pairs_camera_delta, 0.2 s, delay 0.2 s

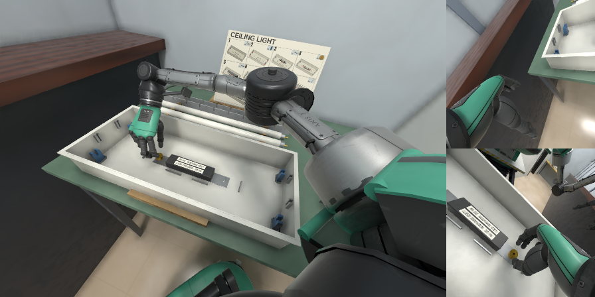R -216 2 489, -9 70 71, -15 70 -70, 29, tips 15 25 124, 23 69 125, 6 69 125, -10 40 66, -22 39 59. L -468 102 239, -9 69 71, 52 65 -56, 96, tips 15 12 123, 21 -106 124, 4 -106 125, -13 -107 122, -28 -104 102. Base. Head -32 37. Camera 427, 9 -69 -72

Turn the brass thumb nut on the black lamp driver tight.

R: position x=-1 y=+8 z=+8 grip=+1 thumb thumb_x=+0 thumb_y=+0 thumb_z=+0 index index_x=+0 index_y=+0 index_z=+0 middle middle_x=+0 middle_y=+0 middle_z=+0 ring ring_x=+0 ring_y=+0 ring_z=+0 little little_x=+0 little_y=+0 little_z=-1 | L: position x=+0 y=+0 z=+0 | base forward=+0 left=+0 turn_left=+0.0 | head pan=+0.1 tilt=+0.1
